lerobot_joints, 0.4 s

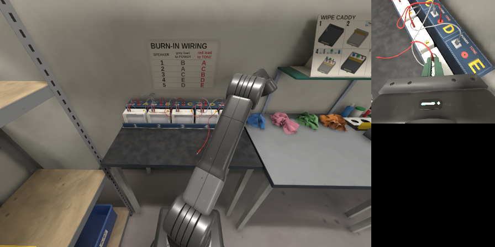R joints 30 57 34 44 94 -96, 695 -247 162, 27 64 -72, 92 -39 0, 6. Torso joints 368. Base. Head 3 38. Camera -81 3 623, 79 4 -62, 5 -100 0
{"j1.pos": 30.2, "j2.pos": 56.7, "j3.pos": 34.3, "j4.pos": 43.6, "j5.pos": 94.2, "j6.pos": -96.1, "grip.pos": 6, "t1.pos": 368.3, "forward.pos": 0.0, "left.pos": 0.0, "turn_left.pos": 0.0, "pan.pos": 3.0, "tilt.pos": 37.9}

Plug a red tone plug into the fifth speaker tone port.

{"j1.pos": 30.1, "j2.pos": 57.1, "j3.pos": 34.1, "j4.pos": 43.6, "j5.pos": 94.0, "j6.pos": -96.1, "grip.pos": 0, "t1.pos": 368.3, "forward.pos": 0.0, "left.pos": 0.1, "turn_left.pos": 0.0, "pan.pos": 3.0, "tilt.pos": 37.9}
